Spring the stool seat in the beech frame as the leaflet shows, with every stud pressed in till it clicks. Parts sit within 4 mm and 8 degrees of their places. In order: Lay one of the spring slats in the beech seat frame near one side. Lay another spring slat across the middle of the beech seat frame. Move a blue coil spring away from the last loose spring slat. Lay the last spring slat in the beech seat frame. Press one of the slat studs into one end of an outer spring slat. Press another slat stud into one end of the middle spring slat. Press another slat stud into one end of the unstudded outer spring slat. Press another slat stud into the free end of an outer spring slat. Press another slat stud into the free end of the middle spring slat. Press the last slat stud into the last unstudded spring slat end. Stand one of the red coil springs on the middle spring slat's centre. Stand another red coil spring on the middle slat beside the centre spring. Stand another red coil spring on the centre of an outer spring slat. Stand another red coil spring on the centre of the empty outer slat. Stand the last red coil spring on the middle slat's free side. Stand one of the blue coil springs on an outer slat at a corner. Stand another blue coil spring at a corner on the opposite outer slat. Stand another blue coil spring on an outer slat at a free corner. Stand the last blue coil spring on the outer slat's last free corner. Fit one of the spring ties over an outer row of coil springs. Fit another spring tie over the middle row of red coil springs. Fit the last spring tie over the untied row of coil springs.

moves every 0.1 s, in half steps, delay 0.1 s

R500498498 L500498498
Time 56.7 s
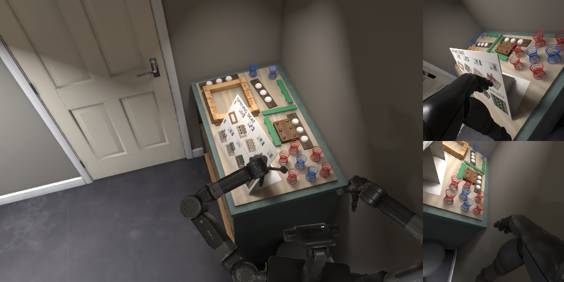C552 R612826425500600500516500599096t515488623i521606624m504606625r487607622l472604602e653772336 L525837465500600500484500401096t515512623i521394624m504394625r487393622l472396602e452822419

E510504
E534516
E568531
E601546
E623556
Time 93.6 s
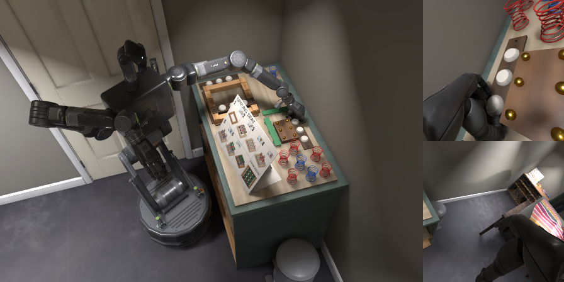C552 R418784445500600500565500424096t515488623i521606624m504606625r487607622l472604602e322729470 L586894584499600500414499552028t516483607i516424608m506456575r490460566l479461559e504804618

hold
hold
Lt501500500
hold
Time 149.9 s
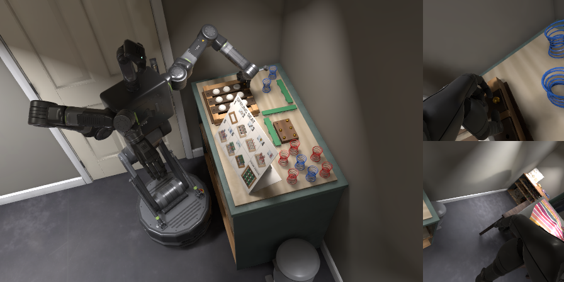C552 R417783446500600500565500424096t515488623i521606624m504606625r487607622l472604602e322729470 L522877649499600501527501404015t517474606i518432607m506456569r490459562l478461555e469789656

L572494392500542500500m500501504r500500502l501500502
L572500390500544500500t500501500r500500502
L572502390500548498500l501500502
L569502393500550498500r500500502l500500502
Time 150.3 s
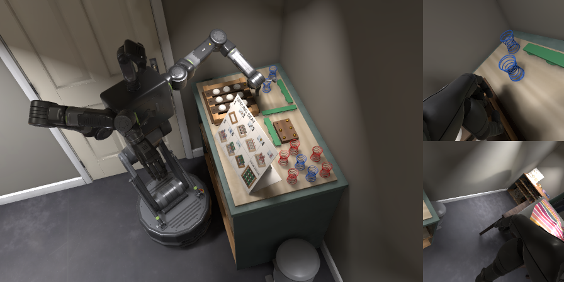C552 R418784445500600500565500424096t515488623i521606624m504606625r487607622l472604602e323728470 L536876629499600501498501400016t517475606i518432607m506457574r490459565l479461558e480792648

L569502393498552500500
L569504395498550500500
L569504393498550500500
L569504393500550498500
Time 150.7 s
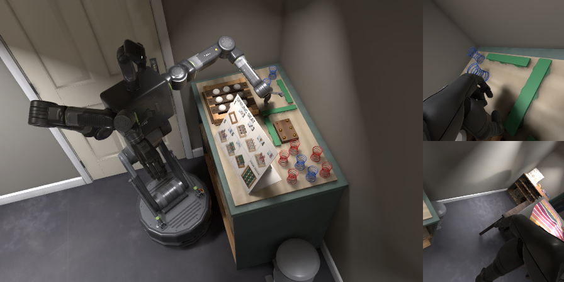C552 R418783446500600500565500424096t515488623i521606624m504606625r487607622l472604602e322728470 L549877610500600501468500405016t517475606i518432607m506457574r490459566l479461559e491796638

L572502392500550498500
L572504392498548498500
L569504393498544500500
L564506400498538500500e536516430
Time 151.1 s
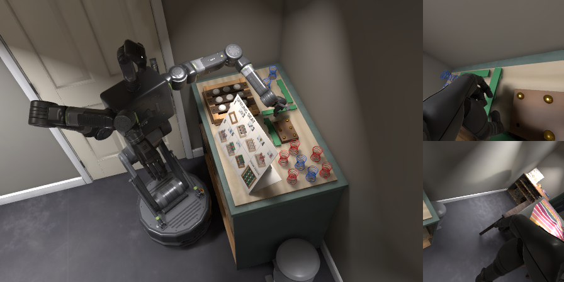C552 R418783445500600500565500424096t515488623i521606624m504606625r487607622l472604602e322728470 L565878587500600500435500424016t517475606i518432607m506457574r490459566l479461560e500801626

L558508411500532498500
L545512433500526498500
L532516451498520498500
L517510475
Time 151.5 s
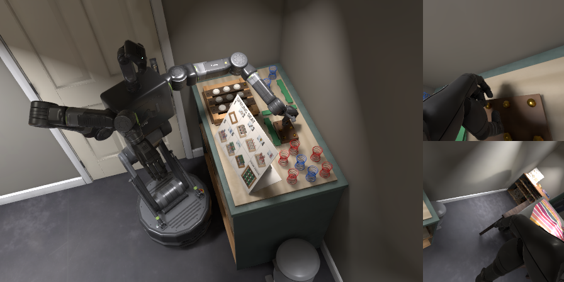C552 R418784445500600500565500424096t515488623i521606624m504606625r487607622l472604602e322729470 L575881571499600501420500439016t517475606i518432607m506457574r490459566l479461560e506804612

hold
L498498500500500500500
hold
L498498500
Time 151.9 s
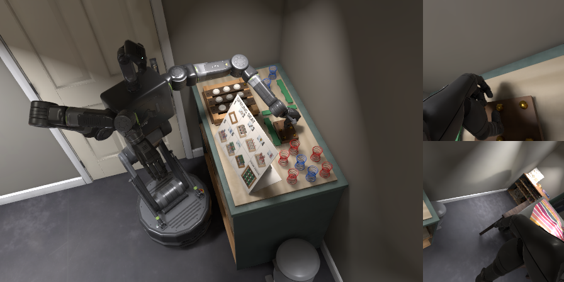C552 R418783445500600500565500424096t515488623i521606624m504606625r487607622l472604602e323729470 L577882569500600500419500442016t517475606i518432607m506457574r490459566l479461560e507805610

hold
L498506502
L497522504
L495534503
L498532502
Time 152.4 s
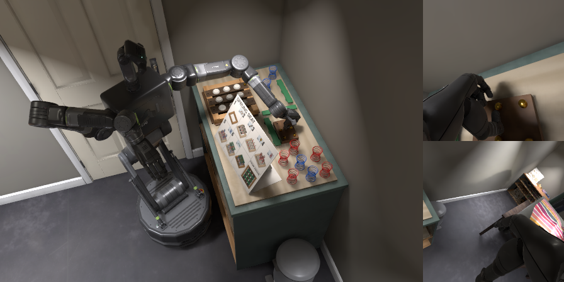C552 R418784445500600500565500424096t515488623i521606624m504606625r487607622l472604602e322729470 L577885569500600500419500442016t517475606i518432607m506457574r490459566l479461560e507806609

L498524500
L498516500
L498508500
L498502500
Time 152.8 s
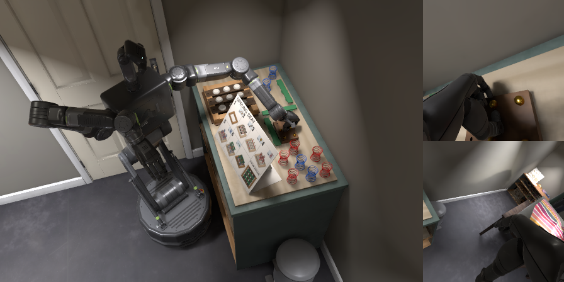C552 R418784445500600500565500424096t515488623i521606624m504606625r487607622l472604602e322729470 L577890569500600500419500442016t517475606i518432607m506457574r490459566l479461560e507808608

Li499500501
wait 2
Lt501495500i500504501
Lt501489500i501510501
Lt500498499i500502499r500500499
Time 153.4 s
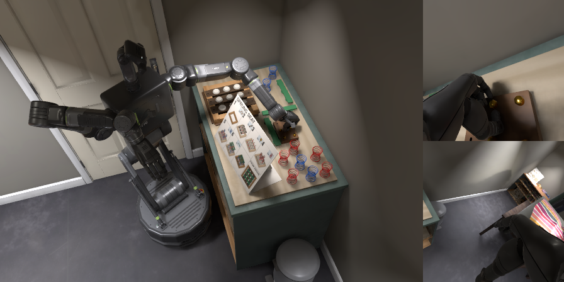C552 R418784445500600500565500424096t515488623i521606624m504606625r487607622l472604602e323729470 L577890569500600500419500442012t517473606i517434607m506457574r490459566l479461560e507809608

L496500497500500500500t501495498i501505498m500500498r500500497l500499498
Lt501492496i502508496m500500497l501500497
Lt501490496m500500497r500500497l501499497
L498496500t501491497i501508497m500500497r500500497l501499497
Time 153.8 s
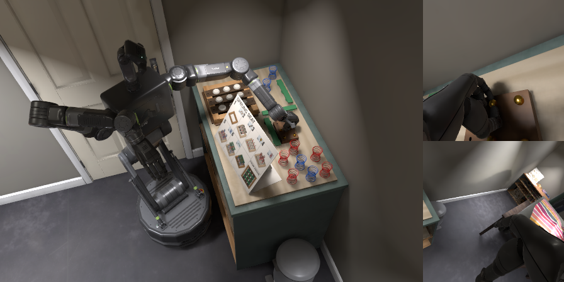C552 R418784445500600500565500424096t515488623i521606624m504606625r487607622l472604602e323729470 L577890569500600500419500442003t518466605i519439606m506457572r490459564l479461557e507809608

L500492500t501491496i501509496m500500497r500500497
L500482500t501491496i501510496m500500497r500500497l500500498
L500466500t501490495i502511495m500500497r500500497l500500498
L496454501500498500500m500500497l500500498
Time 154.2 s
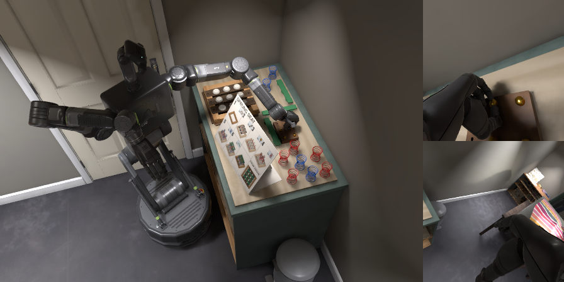C552 R418784445500600500565500424096t515488623i521606624m504606625r487607622l472604602e323729470 L577888569500600500419500442003t518466606i518439607m506456568r490459560l479460554e507808608

L493446505500496500500m500500497r500499497l500499498
L479448524500490500500
L458454551500480500500i502511494m500499498l500499498
L438466580500470500500m500499498r499499499
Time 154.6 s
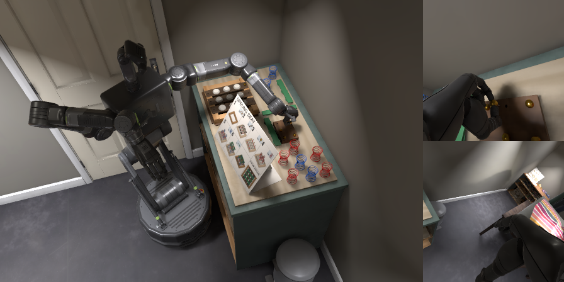C552 R418784445500600500565500424096t515488623i521606624m504606625r487607622l472604602e322729470 L574879572500600500422500438003t518466606i518439607m506456565r490458557l478459552e506805612

L425478594500464500500
L420484599502460500500
L420488599502456500500
L420488599502452500500
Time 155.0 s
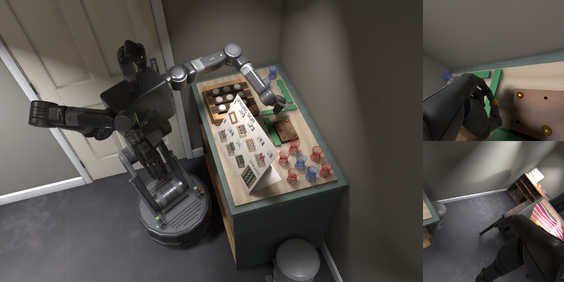C552 R418783445500600500565500424096t515488623i521606624m504606625r487607622l472604602e323729470 L562875588501600500436500423003t518466606i518439607m506455563r490458556l478459551e499801627

L420490597502452500500
Re500500500 L420488599502452500500e450482560
L420490601502450502500
L420490599500452502500
